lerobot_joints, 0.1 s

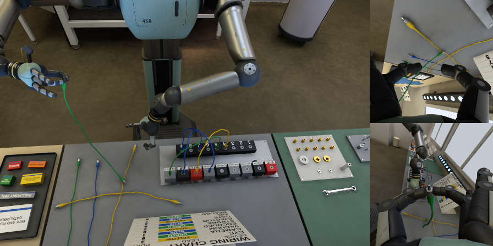R joints 114 111 -118 114 -38 65 110, 386 -342 469, 25 96 -11, 86 -17 49, 6, tips 0 -16 128, 23 86 142, 0 8 130, -23 78 145. L joints 68 16 -100 100 -44 -32 7, 463 -116 148, 26 -43 -86, 86 51 1, 32, tips 0 26 129, 23 -102 129, 0 -24 131, -23 -103 129. Torso joints 847. Base. Camera 975 -16 1049, -56 10 -83, 10 99 5
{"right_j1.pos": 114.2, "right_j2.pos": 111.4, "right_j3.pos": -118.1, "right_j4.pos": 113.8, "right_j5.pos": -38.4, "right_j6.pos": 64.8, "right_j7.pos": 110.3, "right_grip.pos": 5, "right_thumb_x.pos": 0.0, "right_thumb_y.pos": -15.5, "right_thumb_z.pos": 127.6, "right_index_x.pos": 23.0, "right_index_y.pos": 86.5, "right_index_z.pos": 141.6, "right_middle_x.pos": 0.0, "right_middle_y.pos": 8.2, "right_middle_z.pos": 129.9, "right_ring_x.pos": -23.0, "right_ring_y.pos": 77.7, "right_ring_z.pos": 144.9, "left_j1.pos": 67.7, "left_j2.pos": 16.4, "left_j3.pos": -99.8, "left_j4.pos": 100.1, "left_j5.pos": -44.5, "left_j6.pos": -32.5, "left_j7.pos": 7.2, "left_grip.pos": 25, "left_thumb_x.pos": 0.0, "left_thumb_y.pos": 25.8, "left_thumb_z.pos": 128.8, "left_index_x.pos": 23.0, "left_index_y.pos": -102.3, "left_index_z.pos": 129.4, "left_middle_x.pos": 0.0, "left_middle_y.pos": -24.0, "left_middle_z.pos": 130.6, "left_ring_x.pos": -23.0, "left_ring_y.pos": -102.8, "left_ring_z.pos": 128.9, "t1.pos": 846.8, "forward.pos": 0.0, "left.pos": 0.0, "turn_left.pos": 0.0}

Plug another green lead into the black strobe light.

{"right_j1.pos": 119.9, "right_j2.pos": 107.3, "right_j3.pos": -122.8, "right_j4.pos": 116.2, "right_j5.pos": -31.4, "right_j6.pos": 57.7, "right_j7.pos": 121.1, "right_grip.pos": 0, "right_thumb_x.pos": 0.0, "right_thumb_y.pos": -0.4, "right_thumb_z.pos": 119.1, "right_index_x.pos": 23.0, "right_index_y.pos": 87.0, "right_index_z.pos": 141.3, "right_middle_x.pos": 0.0, "right_middle_y.pos": -17.2, "right_middle_z.pos": 109.0, "right_ring_x.pos": -23.0, "right_ring_y.pos": 77.7, "right_ring_z.pos": 144.8, "left_j1.pos": 67.7, "left_j2.pos": 16.4, "left_j3.pos": -99.8, "left_j4.pos": 100.1, "left_j5.pos": -44.5, "left_j6.pos": -32.5, "left_j7.pos": 7.2, "left_grip.pos": 26, "left_thumb_x.pos": 0.0, "left_thumb_y.pos": 26.1, "left_thumb_z.pos": 128.8, "left_index_x.pos": 23.0, "left_index_y.pos": -102.9, "left_index_z.pos": 129.6, "left_middle_x.pos": 0.0, "left_middle_y.pos": -24.1, "left_middle_z.pos": 130.5, "left_ring_x.pos": -23.0, "left_ring_y.pos": -103.2, "left_ring_z.pos": 129.3, "t1.pos": 846.8, "forward.pos": -0.1, "left.pos": 0.0, "turn_left.pos": 0.0}
